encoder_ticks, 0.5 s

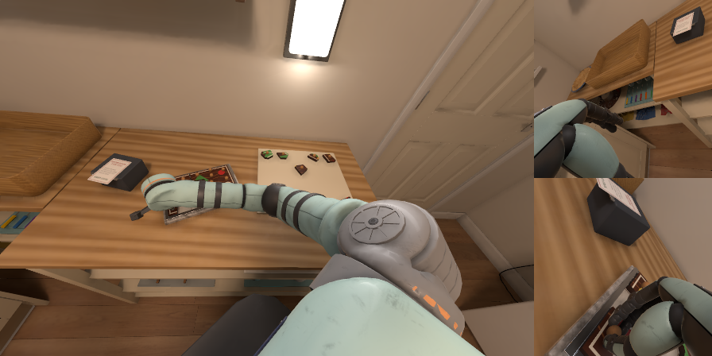R joints 52 23 -45 88 46 -105 99, 567 -78 38, 0 0 -100, 98 -21 0, 8, tips 13 28 104, 19 48 105, 5 48 105. L joints -51 93 72 125 111 -77 52, 375 418 302, 0 0 -100, -100 0 0, 81, tips 13 10 103, 18 -89 104, 3 -90 105. Torso joints 234. Base. Head -42 42. Camera 125 -55 578, 46 -50 -73, -67 -74 9
2639,2306,1532,3054,2573,856,3179,8,13,28,104,19,48,105,5,48,105,1469,3105,2872,3469,3310,1176,2637,81,13,10,103,18,-89,104,3,-90,105,234,0,0,2048,1567,2522

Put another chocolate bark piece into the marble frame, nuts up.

2639,2305,1531,3053,2572,857,3179,18,13,21,104,20,56,105,5,56,105,1469,3105,2872,3469,3310,1176,2636,81,13,10,103,18,-89,104,3,-90,105,234,0,0,2048,1568,2522
